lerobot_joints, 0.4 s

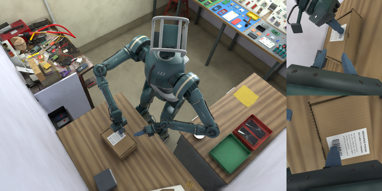R joints 84 9 -111 83 85 -55 -13, 461 46 91, 8 21 -97, 100 -2 8, 0. L joints -2 57 -41 131 -11 -32 -21, 400 152 140, 79 -44 -42, -47 0 -88, 45. Torso joints 474. Base. Camera 733 535 1503, -36 -37 -86, -74 68 2
{"right_j1.pos": 83.8, "right_j2.pos": 9.3, "right_j3.pos": -110.7, "right_j4.pos": 82.7, "right_j5.pos": 85.0, "right_j6.pos": -54.8, "right_j7.pos": -13.4, "right_grip.pos": 0, "left_j1.pos": -1.9, "left_j2.pos": 57.4, "left_j3.pos": -41.4, "left_j4.pos": 131.0, "left_j5.pos": -10.7, "left_j6.pos": -32.2, "left_j7.pos": -21.0, "left_grip.pos": 41, "t1.pos": 473.5, "forward.pos": 0.0, "left.pos": 0.0, "turn_left.pos": 0.0}

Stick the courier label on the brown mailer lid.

{"right_j1.pos": 87.5, "right_j2.pos": 13.1, "right_j3.pos": -108.3, "right_j4.pos": 87.9, "right_j5.pos": 87.2, "right_j6.pos": -58.4, "right_j7.pos": -13.9, "right_grip.pos": 15, "left_j1.pos": -1.9, "left_j2.pos": 57.5, "left_j3.pos": -41.4, "left_j4.pos": 131.2, "left_j5.pos": -10.6, "left_j6.pos": -32.4, "left_j7.pos": -21.0, "left_grip.pos": 41, "t1.pos": 473.1, "forward.pos": 0.0, "left.pos": 0.0, "turn_left.pos": 0.0}
